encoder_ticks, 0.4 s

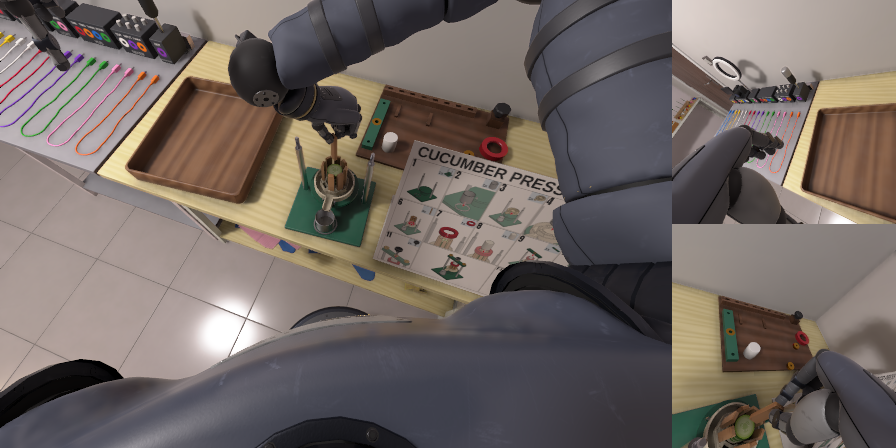R joints 103 11 -113 103 84 -105 159, 477 -87 235, 2 -5 -100, 33 -94 5, 0, tips 16 37 124, 16 55 126, 7 44 67, -10 41 60, -22 40 54. L joints 96 55 -70 109 67 -98 62, 551 270 430, 1 0 -100, -97 -26 0, 96, tips 15 12 123, 21 -106 124, 4 -106 125, -13 -107 122, -28 -104 102. Torso joints 771. Base. Head -12 66. Camera 108 -11 659, 40 -9 -91, -21 -98 0
3225,2177,762,3221,3007,855,3857,0,16,37,124,16,55,126,7,44,67,-10,41,60,-22,40,54,3142,2671,1256,3283,2807,936,2757,96,15,12,123,21,-106,124,4,-106,125,-13,-107,122,-28,-104,102,771,0,0,2048,1911,2800

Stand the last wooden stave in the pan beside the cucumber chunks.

3148,2081,739,3134,3019,865,3951,0,16,42,122,17,50,124,7,44,70,-10,41,63,-21,40,56,3148,2668,1259,3279,2811,931,2755,96,15,12,123,21,-106,124,4,-106,125,-13,-107,122,-28,-104,102,767,0,0,2048,1911,2799
